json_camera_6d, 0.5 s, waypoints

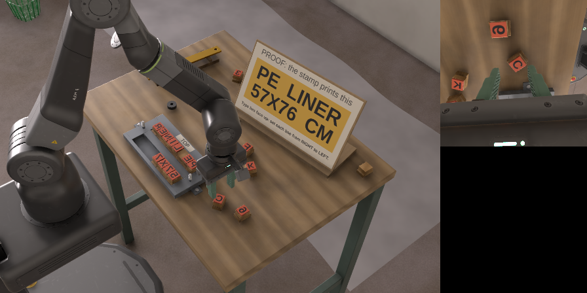R 4 99 1307, 0 66 76, -81 45 -39, 44. Base. Camera 1114, 0 -66 -75
{"arm": {"position": [0.004, 0.099, 1.307], "rotation": [0.592, 0.607, -0.529, -0.806, 0.448, -0.387], "gripper": 0.044}, "base": [0.000, 0.000, 0.000]}

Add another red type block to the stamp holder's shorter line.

{"arm": {"position": [0.055, 0.135, 1.289], "rotation": [0.599, 0.604, -0.525, -0.800, 0.453, -0.393], "gripper": 0.044}, "base": [0.000, 0.000, 0.000]}
